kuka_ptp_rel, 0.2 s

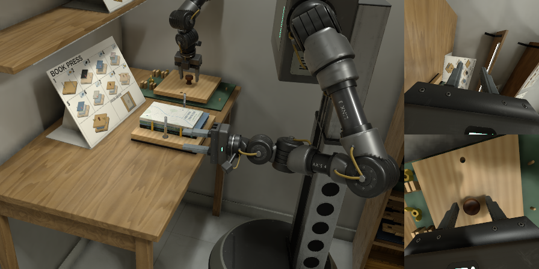R joints 85 46 -125 98 -67 -15 -114, 440 -442 68, -6 -27 -96, -98 22 0, 62. L joints -35 38 -24 131 31 -4 106, 379 295 198, 99 -16 -5, 5 1 100, 40. Torso joints 826. Base. Camera 294 1355 854, 3 -86 -51, -100 -7 6

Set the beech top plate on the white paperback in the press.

R: PTP_REL {A1 0.01, A2 0.02, A3 -0.02, A4 -0.10, A5 0.01, A6 0.05, A7 -0.14}
R: GRIP(21.6)
